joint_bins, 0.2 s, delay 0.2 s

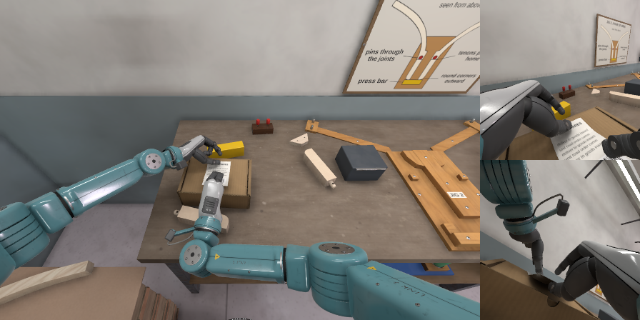R joints 42 -9 -93 65 -57 -94 115, 505 73 889, 86 -4 -50, 48 -23 85, 9, tips 14 28 124, 16 61 125, 7 43 72. L joints 54 32 -68 72 97 -13 2, 606 75 879, 9 -71 -70, -94 16 -29, 7, tips 16 -31 125, 16 -62 125, 6 -43 74. Torso joints 329. Base. Head 0 48. Camera 139 0 1383, 67 0 -74, 0 -100 0

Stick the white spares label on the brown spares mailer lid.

128 129 128 129 128 128 128 21 128 129 129 128 128 128 128 129 129 128 128 127 128 127 128 129 30 128 128 128 128 128 128 128 128 128 128 128 128 128 128 128
